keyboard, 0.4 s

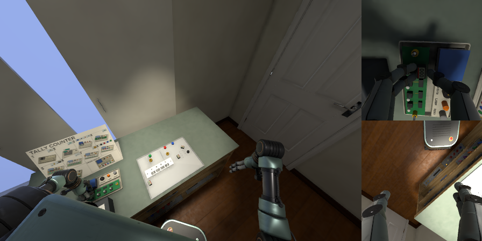R 347 650 247, 0 100 0, -97 0 23, 126, tips 0 -75 146, 12 74 147, -12 74 147. L -554 841 197, 2 100 -4, -45 5 89, 20, tips 0 19 145, 12 -18 146, -12 -18 146. Base. Head 14 46. Camera 1664, 0 72 69, 100 0 0

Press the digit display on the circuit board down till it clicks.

L> d5 r12 s10 i1 z4 thumb 0 1 0 index 0 -1 0 middle 0 -2 0
